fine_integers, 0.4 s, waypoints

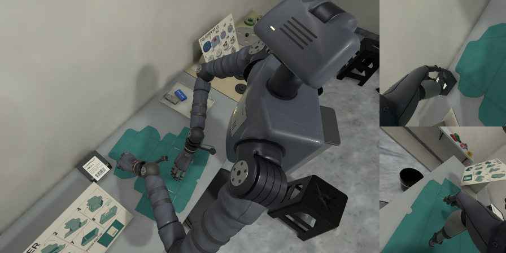R 264 51 69, 0 1 -100, 30 95 1, 96, tips 15 -12 123, 21 106 124, 4 106 125, -13 107 122, -28 104 102. L 524 137 150, 35 17 -92, -79 58 -20, 0, tips 33 -78 94, 29 -110 121, 6 -41 64, -10 -38 59, -22 -38 54. Base. Camera 219 408 1077, 7 -52 -85, -97 -23 6
26431,5078,6911,4750,31035,176,9600,1500,-1207,12306,2111,10567,12423,395,10635,12531,-1254,10673,12161,-2816,10439,10221,52354,13662,14963,-12748,24214,-189,0,3317,-7793,9449,2909,-10993,12135,575,-4054,6381,-972,-3772,5872,-2198,-3770,5428,0,0,0

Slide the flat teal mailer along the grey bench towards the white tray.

26997,4880,5000,4765,31040,177,9600,1492,-1200,12307,2112,10562,12425,393,10631,12533,-1256,10666,12164,-2816,10434,10224,55199,9894,7021,-12741,24212,-224,0,3253,-7836,9472,2914,-10988,12139,572,-4056,6372,-983,-3793,5952,-2121,-3720,5502,6,0,0
